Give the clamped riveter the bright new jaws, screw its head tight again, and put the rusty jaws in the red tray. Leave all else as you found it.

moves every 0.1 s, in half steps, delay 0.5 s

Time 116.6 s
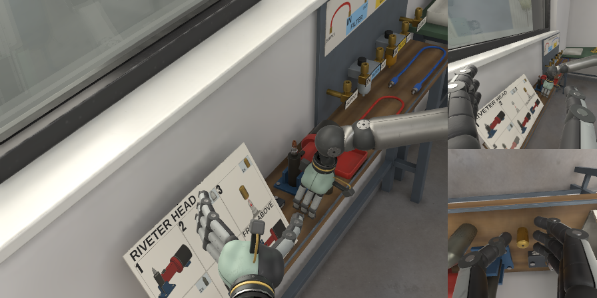C539 R536776525485598510442500418032t500474645i523526647m500524647r477524646e633701508 L496665407502507600598521497126t500576645i523426647m500426647r477426647e570660316

R523426528521500529500t500503499i500498500m500499500r500498500
R511434536520500531500t500501500i500499500m500499500r500499500
R495446548520500528500t500500501m500501500r500501500e547486560
R479460563517500525500t500503500i500498500m500499500r500499500e522484556
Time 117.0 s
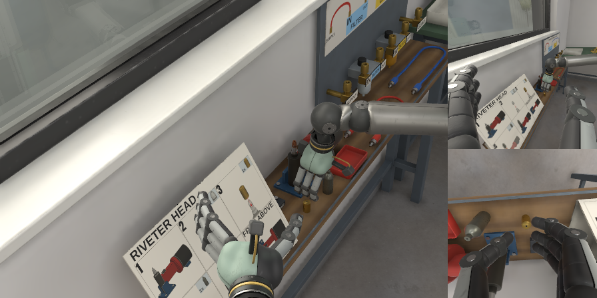C539 R537762528487599509442500419026t500477645i523522646m500521646r477522646e631701504 L495665407502507600598521497126t500576645i523426647m500426647r477426647e570660316

R464478571513500520500t500501500i500499500
R463490566511500515500t500501500m500499500r500499500
R474494546507500510500t500499500i500499500m500499500r500498500
R488496525505500506500
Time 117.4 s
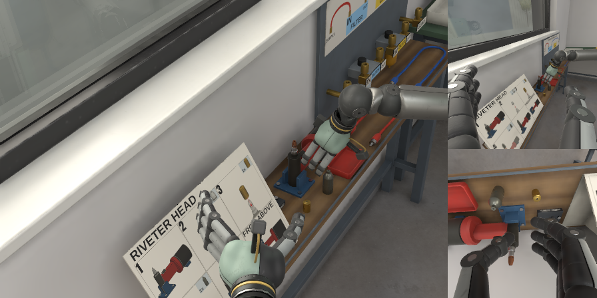C539 R540747536466591524442500419024t500479644i523521647m500521646r477521646e648701513 L496665407502507600598521497126t500576645i523426647m500426647r477426647e570660316

R498496510
hold
hold
hold
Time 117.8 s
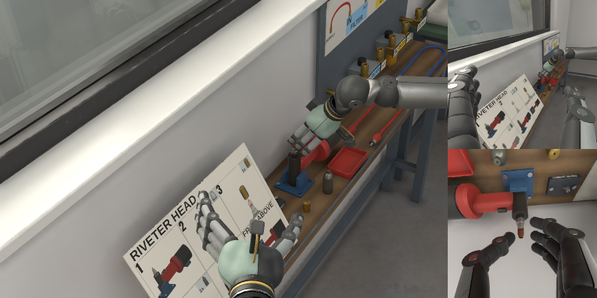C539 R532743550455583532442500419022t500480645i523520647m500520646r477521646e649697524 L495665407502507600598521497126t500576645i523426647m500426647r477426647e570660316

R500506503
R494514505t500502500i500499500m500499500r500499500
R493516507m500499500
R493514507t500505499i500498500m500498500r500498500
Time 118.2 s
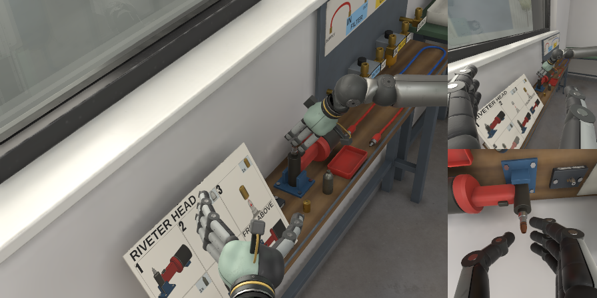C539 R531742552453582534442500419023t500479645i523519646m500520646r477519646e648697526 L496665407502507600598521497126t500576645i523426647m500426647r477426647e570660316

R494512505t500501500i500501500m500501500r500501500
R496510504t500503499i500498500m500499500r500499500
R500506503t500499500i500499500
Ri500499500
hold
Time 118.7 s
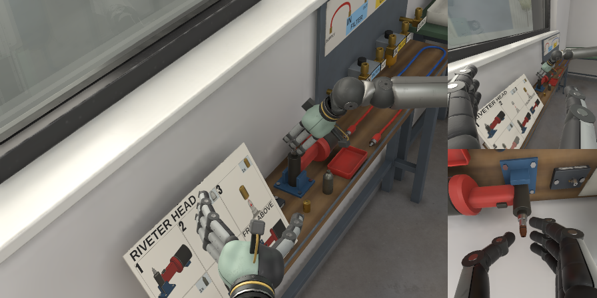C539 R530745552454582534442500419021t500480645i523519646m500519646r477519646e647697526 L496665407502507600598521497126t500576645i523426647m500426647r477426647e570660316

Rt500502500i500497500m500498500r500498500
Rt500504500i500495500m500496500r500496500
hold
Rt500504500i500495500m500496500r500496500
